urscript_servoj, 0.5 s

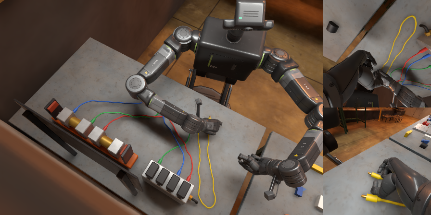R joints 86 28 -85 102 -63 68 157, 343 14 846, -42 -6 -90, -13 99 0, 15, tips 17 25 106, 18 68 108, 6 43 74, -10 41 66, -21 39 60. L joints 108 37 -89 67 -53 98 -74, 537 140 1001, -36 -86 -35, -3 -36 93, 14, tips 17 -26 107, 18 -68 108, 6 -43 74, -10 -41 66, -21 -39 60. Torso joints 198. Base. Camera 854 -111 1943, -43 -11 -90, -29 96 2
servoj([1.5084, 0.4920, -1.4777, 1.7782, -1.1017, 1.1796, 2.7411]) # right
rq_move(215) # right
set_thumb([0.017, 0.025, 0.106]) # right
set_index([0.018, 0.068, 0.108]) # right
set_middle([0.006, 0.043, 0.074]) # right
set_ring([-0.010, 0.041, 0.066]) # right
set_little([-0.021, 0.039, 0.060]) # right
servoj([1.8822, 0.6530, -1.5448, 1.1671, -0.9167, 1.7111, -1.2861]) # left
rq_move(217) # left
set_thumb([0.017, -0.026, 0.107]) # left
set_index([0.018, -0.068, 0.108]) # left
set_middle([0.006, -0.043, 0.074]) # left
set_ring([-0.010, -0.041, 0.066]) # left
set_little([-0.021, -0.039, 0.060]) # left
set_torso([0.198])
set_base([0.000, 0.000, 0.0000])

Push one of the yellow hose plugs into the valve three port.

servoj([1.5031, 0.4924, -1.4815, 1.7756, -1.1057, 1.1784, 2.7348]) # right
rq_move(234) # right
set_thumb([0.018, 0.031, 0.106]) # right
set_index([0.018, 0.062, 0.107]) # right
set_ring([-0.010, 0.041, 0.065]) # right
set_little([-0.021, 0.040, 0.059]) # right
servoj([1.8820, 0.6519, -1.5449, 1.1649, -0.9167, 1.7116, -1.2870]) # left
set_middle([0.006, -0.044, 0.073]) # left
set_base([0.000, 0.000, -0.0001])
